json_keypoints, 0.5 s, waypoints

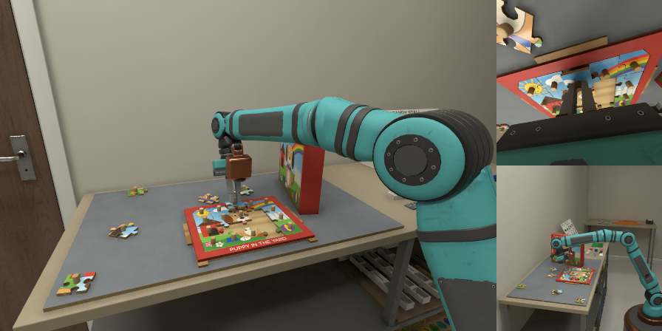R 661 466 54, -35 -11 -93, 30 -95 0, 10. Camera -70 429 400, 95 0 -31, 0 -100 1
{"arm": {"points": [702.1, 479.1, 165.6, 656.0, 480.6, 53.8, 665.2, 451.8, 53.7]}}

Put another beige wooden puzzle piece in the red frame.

{"arm": {"points": [704.8, 470.8, 161.2, 658.2, 474.6, 50.3, 664.4, 455.2, 48.9]}}
